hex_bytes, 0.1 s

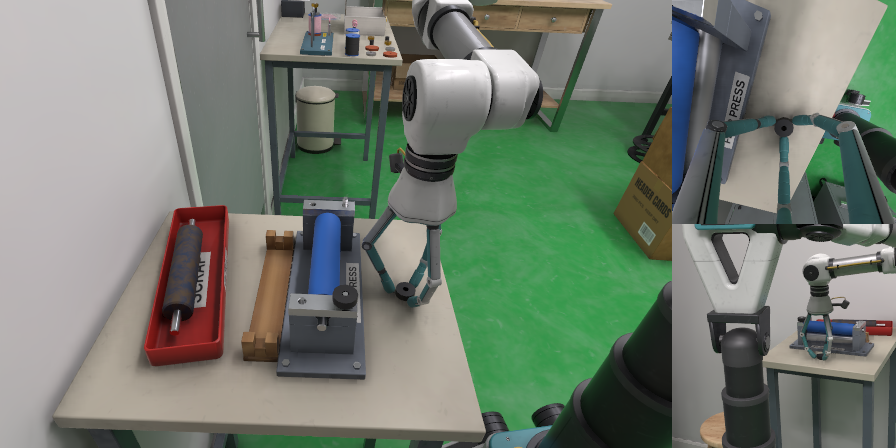R 120 453 443, 0 100 0, 98 0 -20, 30, tips 0 -22 199, 19 11 200, -18 11 200. Camera 468, 2 60 80, 100 -3 0

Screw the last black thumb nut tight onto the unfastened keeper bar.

800800800800800800EF88008178007F37F88008167F3800
